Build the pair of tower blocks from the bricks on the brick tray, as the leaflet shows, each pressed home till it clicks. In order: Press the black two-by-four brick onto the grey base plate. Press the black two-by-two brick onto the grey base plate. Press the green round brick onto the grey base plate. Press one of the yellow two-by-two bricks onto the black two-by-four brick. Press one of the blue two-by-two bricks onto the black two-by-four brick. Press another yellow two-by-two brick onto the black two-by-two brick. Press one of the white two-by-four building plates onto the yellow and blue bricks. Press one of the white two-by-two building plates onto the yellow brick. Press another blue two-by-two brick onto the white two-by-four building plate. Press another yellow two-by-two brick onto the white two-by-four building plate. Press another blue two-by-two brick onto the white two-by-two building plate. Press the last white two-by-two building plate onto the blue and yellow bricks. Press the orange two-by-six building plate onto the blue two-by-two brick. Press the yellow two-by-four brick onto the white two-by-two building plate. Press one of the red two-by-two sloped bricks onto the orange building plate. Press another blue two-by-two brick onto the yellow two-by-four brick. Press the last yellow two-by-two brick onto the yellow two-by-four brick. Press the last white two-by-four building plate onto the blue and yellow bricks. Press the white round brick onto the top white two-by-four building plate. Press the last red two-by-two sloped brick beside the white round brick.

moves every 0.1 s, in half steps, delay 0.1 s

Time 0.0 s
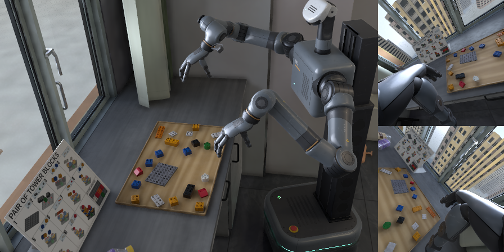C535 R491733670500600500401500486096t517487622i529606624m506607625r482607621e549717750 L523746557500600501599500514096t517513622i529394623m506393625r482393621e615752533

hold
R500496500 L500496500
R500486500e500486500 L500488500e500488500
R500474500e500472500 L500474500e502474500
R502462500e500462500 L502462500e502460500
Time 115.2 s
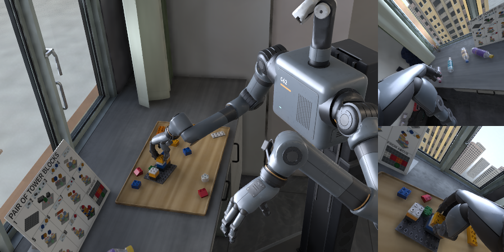C535 R449792604498600498413499549025t517524623i525565625m506566624r487542557e550744637 L521706431499600501591500541096t517513622i529394623m506393625r482393621e616712433

hold
hold
R500498500
R500494500t505535487r500501500
R500492497497500502500
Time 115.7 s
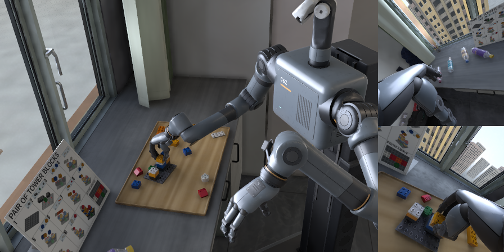C535 R449792604498600498413499549025t517524623i525565625m506566624r486542557e550744637 L521706431499600501591500541096t517513622i529394623m506393625r482393621e616712433

R501494494493500505500
R500500497
R498504504
R497508507
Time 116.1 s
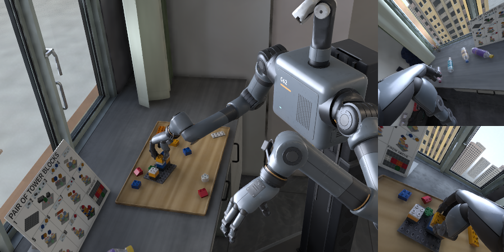C535 R448792604496600495413499550025t517524623i525565625m506566624r486543557e551744637 L521706431499600501591500541096t517513622i529394623m506393625r482393621e616712433

R497508507
hold
hold
hold
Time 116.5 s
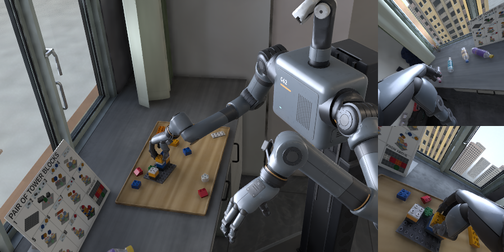C535 R448792604496600495413499549025t517524623i525565625m506566624r486543557e551744637 L521706431499600501591500541096t517513622i529394623m506393625r482393621e616712433

hold
R501498502
R500494500
R500494497500498500500
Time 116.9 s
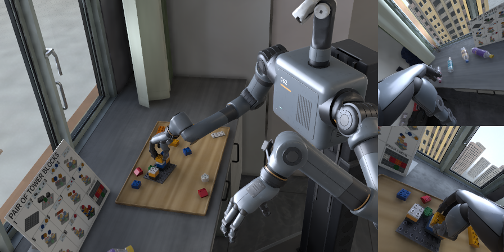C535 R448792604496600495413499550025t517524623i525565625m506566624r486543557e551744637 L521706431499600501591500541096t517513622i529394623m506393625r482393621e616712433

R504494495
R502500499
R500504503
R497506507
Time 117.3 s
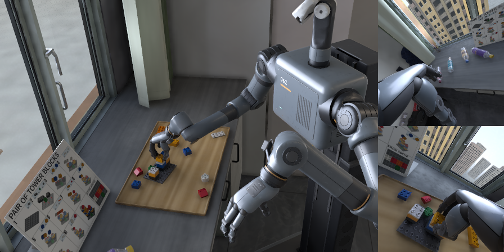C535 R448792604496600495413499549025t517524623i525565625m506566624r486543557e552744638 L521706431499600501591500541096t517513622i529394623m506393625r482393621e616712433

R497508507
hold
hold
hold
R500502497
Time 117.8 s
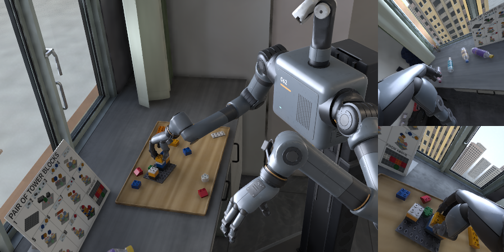C535 R448793605496600495413499549025t517524623i525565625m506566624r486543557e552744638 L521706431499600501591500541096t517513622i529394623m506393625r482393621e616712433

R502502496
R502508496
R503514498e502498506
R504522499500498500500e503498505
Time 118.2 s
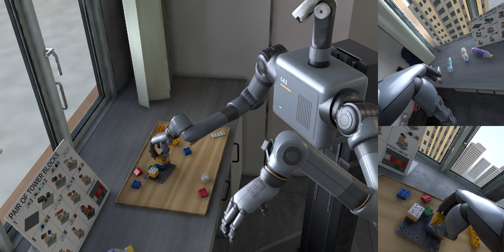C535 R448793604495600495413498549025t517524623i525565625m506566624r486543557e551744638 L521706431499600501591500541096t517513622i529394623m506393625r482393621e616712433

R506528501
hold
R506522501
hold
hold
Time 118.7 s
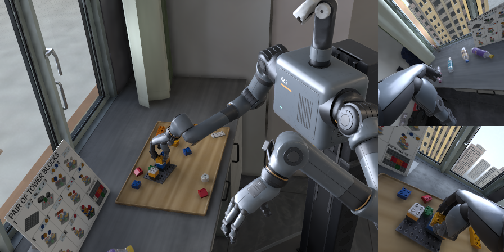C535 R448794604494600495412498548025t517524623i525566625m506566624r486543557e552743638 L521706430499600501591500541096t517513622i529394623m506393625r482393621e616712433

R503514500t501518495i499490497m500492497
R502506499t500499500i500499500m500499500
R502502499i500501500m500501500
R500498497t500499500i500501500m500501500
Rt500499500i500502500m500502500
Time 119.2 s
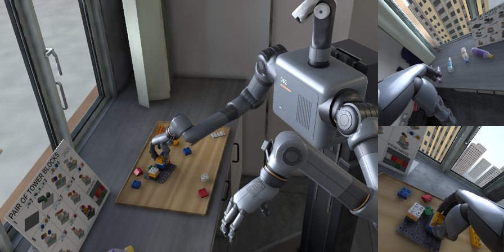C535 R448794604496600495412499548029t517521624i525567625m506568624r486543557e552744638 L521706431499600501591500541096t517513622i529394623m506393625r482393621e616712433

R499494498t500498500i500503500m500502500
R496474498t500493500i501510500m500508500r500499504
R489456491t500493500i501511499m500511500r500499505
R463464465502494499500m500508500r500499505
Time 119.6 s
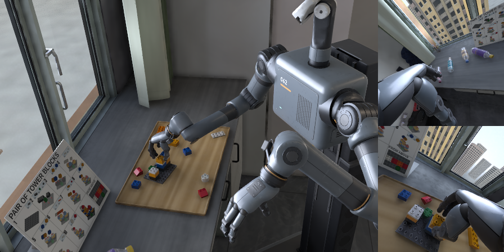C535 R447789603496600495412499548043t517516624i526576625m506575624r487542560e550743638 L521706431499600501591500541096t517513622i529394623m506393625r482393621e616712433

R436484440505490497500t500498500r500499505
R422508428505488497500i500501500r500499504e413496449
R421524426505486497500r500499504e415492442
R429534435505488497500e429490440
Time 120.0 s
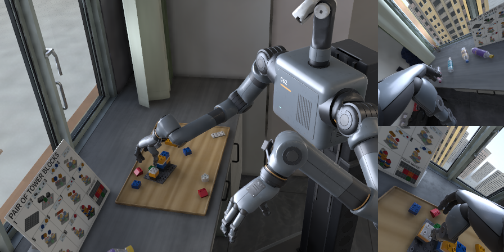C535 R432789589499600498408500540049t517514624i527580624m506579624r487541565e533743628 L521706430499600501591500541096t517513622i529394623m506393625r482393621e616712433

R440538442504490499500e441490441
R458542458503492500500t500501500
R476540476
R490526490
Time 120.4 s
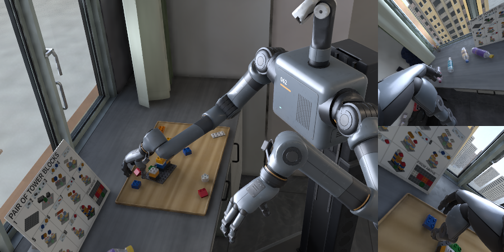C535 R423798580500600501406500535048t517514624i527580624m506579624r487540567e524741617 L521706430499600501591500541096t517513622i529394623m506393625r482393621e616712433

hold
hold
R501500502
R500502500t500503500i500497500m500498500
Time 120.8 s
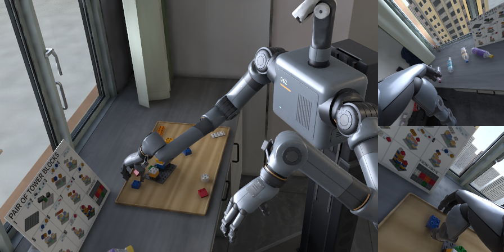C535 R422799580500600500406500535048t517514624i527580624m506579624r487540567e523741617 L521706431499600501591500541096t517513622i529394623m506393625r482393621e616712433

R498514501t500505500i500495500m500495500
R500526500t500505500
R500530500t500504500i500495500m500496500
R500526500t500504500i500496500m500496500
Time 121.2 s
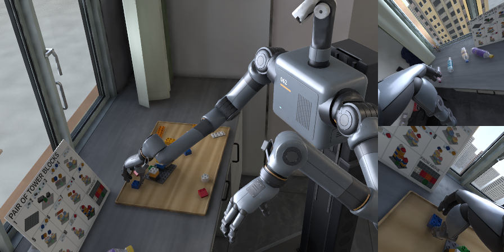C535 R422803580500600500406500535038t517519624i526574624m506574624r487540567e523741615 L521706431499600501591500541096t517513622i529394623m506393625r482393621e616712433

R500520500t500504500i500496500m500496500
R500512500t500504500i500496500m500496500
R500506500t500504500i500496500m500496500
Rt500504500i500496500m500496500
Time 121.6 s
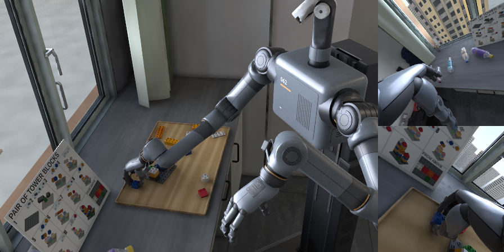C535 R422806580500600500406500535029t517523624i526569625m506569624r487540567e523742614 L521706431499600501591500541096t517513622i529394623m506393625r482393621e616712433

R500500500499502498500t500505499i500498500m500498500
R501496502t502518495i499492498m500493497r500500498
R501478502500500500500t503530490i499486496m500487495r500500497
R504456502t504533487i499484494m500484493
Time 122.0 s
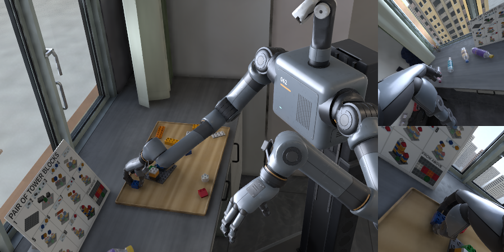C535 R422805580500600500407500536026t517526623i525569625m506568624r487540565e524742615 L521706431499600501591500541096t517513622i529394623m506393625r482393621e616712433

R520438508500504500500t504533487i499482494m500483493r500500497
R540430516500508500500r500500497
R558436523500510500500r500500497e538508547
R570454529500512500500r500500497
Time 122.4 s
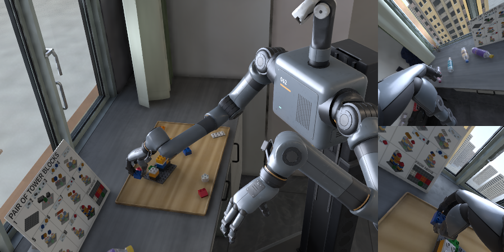C535 R430791583499600500408499540025t516526623i525568624m506568624r487541561e529743622 L521706431499600501591500541096t517513622i529394623m506393625r482393621e616712433

R570476529499514498500
R560494526500512497500r500501497
R534510520
R509520516
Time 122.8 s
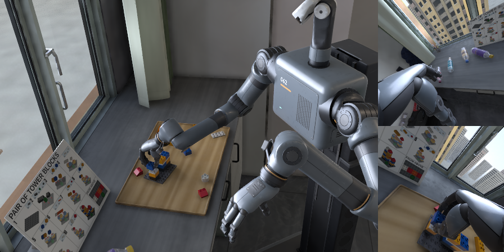C535 R442788588500600500412500547025t516526623i525568624m506568624r487541558e538745628 L521706431499600501591500541096t517513622i529394623m506393625r482393621e616712433

R497516510500502500500r500501499
hold
R500500500500500500500
hold
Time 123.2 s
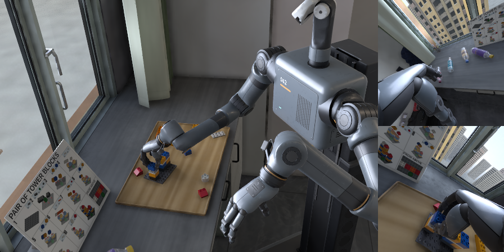C535 R441790589500600500412500547025t516526623i525568624m506568624r487542557e539745628 L521706431499600501591500541096t517513622i529394623m506393625r482393621e616712433

R502500499
R502504496501498502500
R504506495
R503508500
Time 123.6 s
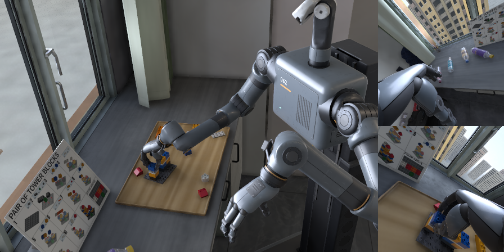C535 R442791589499600500411499546025t516526623i525568624m506568624r486542557e539745628 L521706431499600501591500541096t517513622i529394623m506393625r482393621e616712433

R498508504501500502500
R496508505
R496506505
R498504504
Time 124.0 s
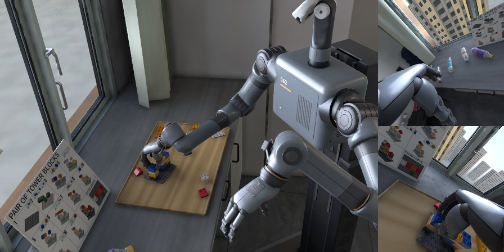C535 R441793590498600501411498546025t516526623i525568624m506568624r486542557e539745628 L521706431499600501591500541096t517513622i529394623m506393625r482393621e616712433

hold
hold
R501508502
R501514502
R504522502
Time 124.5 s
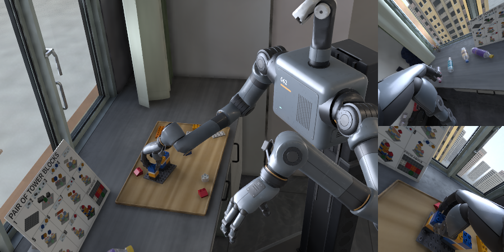C535 R441793590498600501411498546025t516526623i525568624m506568624r486542557e539745628 L521706431499600501591500541096t517513622i529394623m506393625r482393621e616712433

R504526502
R502524503
R502522503
hold
hold
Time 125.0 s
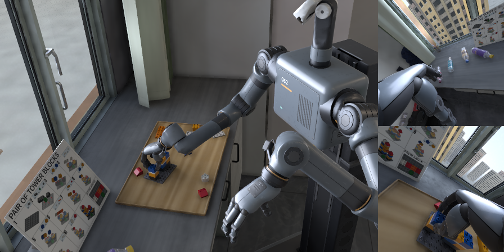C535 R441794590497600501411497546025t517526623i525568624m506568624r486542557e540745628 L522706430499600501591501541096t517513622i529394623m506393625r482393621e616712433

R501514502t502517495i499491498m500491497
R500506500t500501500i500500501m500499500
R500502500t500499500i500501500m500501500
R502498499t500499500i500501500m500502500
Rt500499500i500502500m500502500
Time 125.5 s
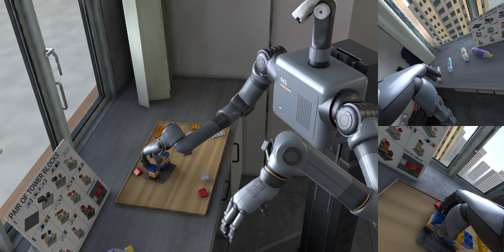C535 R441794590499600501411498546029t516524623i526570625m506570624r486542557e540746628 L521706431499600501591500541096t517513622i529394623m506393625r482393621e616712433

R500494500t500498500i500503500m500502500
R500476500t500491500i501509500m500508500r500499504e493492507
R500458500t500491500m500508500r500499505
R500466500i500505500r500499505
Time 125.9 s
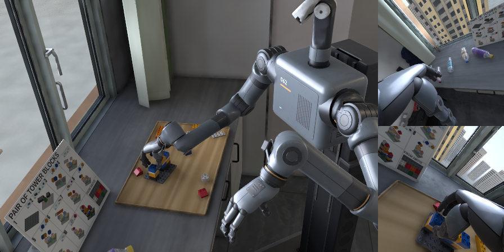C535 R441789590498600501411498546044t516517623i526578625m506577624r487541560e539744629 L521706431499600501591500541096t517513622i529394623m506393625r482393621e616712433

Rr500499505
Rr500499505
hold
hold
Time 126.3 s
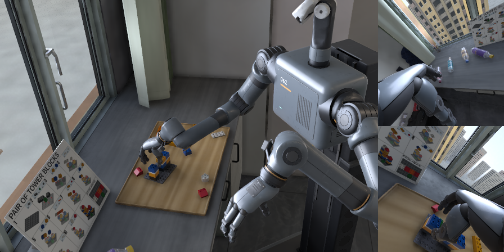C535 R441787590499600501411498546048t516514623i526579625m506579624r487540566e539744629 L521706431499600501591500541096t517513622i529394623m506393625r482393621e616712433

Rt500497501i500504501m500496499
Rt500489501i501513501m500483489
Rt501480500i502517501m500470472
Rt501478498i502520498m500471459
Rt500484497i501514497m500485467
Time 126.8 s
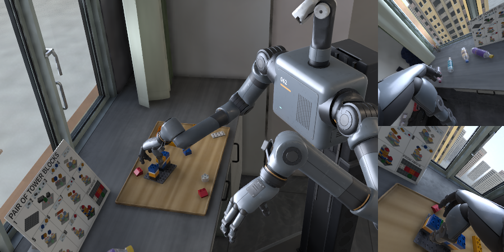C535 R441787590499600501411498546058t517499624i528595626m506553603r487540566e539744629 L521706431499600501591500541096t517513622i529394623m506393625r482393621e616712433

Rt500492498m500495481
Rm500499492
hold
hold
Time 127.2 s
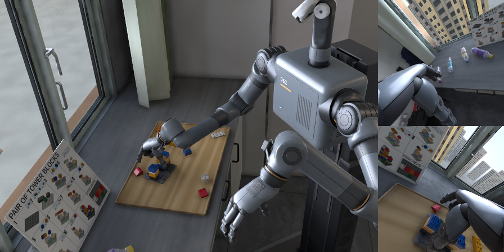C535 R441787590499600501411498546070t517487622i529605623m506544576r487540566e539744629 L521706431499600501591500541096t517513622i529394623m506393625r482393621e616712433

hold
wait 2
R511498522t500510502i499490502
R521498547500498500500t500516502i498485502
R533502572t500517497i498484498
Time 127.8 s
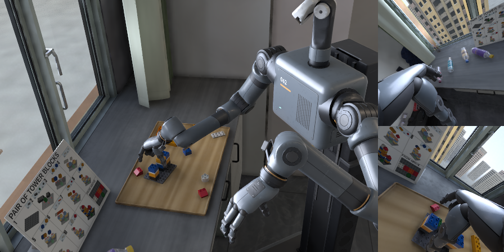C535 R444787594499600501411498546057t517496624i528596625m506544575r487540566e542744633 L521707430499600501591500541096t517513622i529394623m506393625r482393621e616712433

R542506588500496500500t500512493i499488493
R545512595t500511486i499489486
R546516597500496500500t500511487i499490487e567472560
R548518599t500510492i499490492e569466556
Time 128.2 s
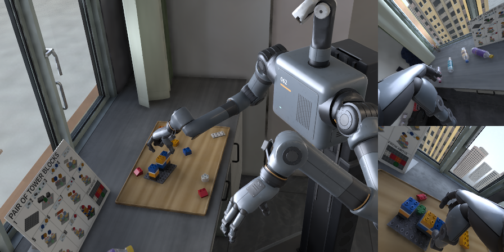C535 R453789614499600500410499544030t517514611i527578612m506544575r487540566e556740645 L521706431499600501591500541096t517513622i529394623m506393625r482393621e616712433

R548518599500498500500t500501500i500499500
R546520597500498500500t501510497i499490496m500500497r500500498
R548522599502496499500t501502499i500497499m500500499r500500501
R545522598t501509496i500491496m500500499r500500499
